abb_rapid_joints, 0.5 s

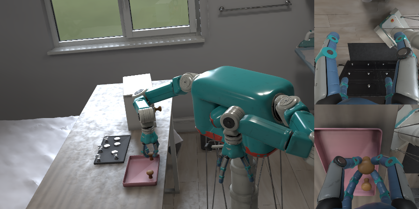R joints 26 66 -33 134 69 -100 -30, 326 -315 71, 0 -1 -100, -1 100 -1, 28, tips 0 -21 122, 21 0 122, 0 20 122, -21 0 122. L joints 71 68 -46 124 -79 105 -17, 378 254 252, 0 1 -100, 0 -100 -1, 126, tips 0 73 123, 73 0 123, 0 -73 123, -73 0 123. Torso joints 494. Base. Camera 1277 1009 1065, -56 -72 -41, -76 65 -11
T_ROB_R: MoveAbsJ [26.2,65.5,-32.8,133.6,69.4,-99.6,-29.6], vmax, fine, tool0;
T_ROB_R: g_MoveTo 28.3;
T_ROB_R: Set_thumb [0.0,-21.4,122.4];
T_ROB_R: Set_index [20.5,0.0,122.0];
T_ROB_R: Set_middle [0.0,20.3,122.4];
T_ROB_R: Set_ring [-21.4,0.0,122.2];
T_ROB_L: MoveAbsJ [71.4,67.6,-45.8,124.0,-78.9,104.5,-17.2], vmax, fine, tool0;
T_ROB_L: g_MoveTo 126.1;
T_ROB_L: Set_thumb [0.0,72.7,123.1];
T_ROB_L: Set_index [72.8,0.0,123.1];
T_ROB_L: Set_middle [0.0,-72.8,123.1];
T_ROB_L: Set_ring [-72.8,0.0,123.1];
Set_torso [494.1];
Set_base [0.0,0.0,0.0];

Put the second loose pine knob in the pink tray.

T_ROB_R: MoveAbsJ [24.3,64.3,-35.2,131.7,65.2,-97.1,-31.0], vmax, fine, tool0;
T_ROB_R: g_MoveTo 13.2;
T_ROB_R: Set_thumb [0.0,-16.1,120.2];
T_ROB_R: Set_index [13.3,-2.0,119.8];
T_ROB_R: Set_middle [0.0,12.0,119.1];
T_ROB_R: Set_ring [-14.1,-2.0,119.0];
Set_base [0.2,-0.1,0.0];
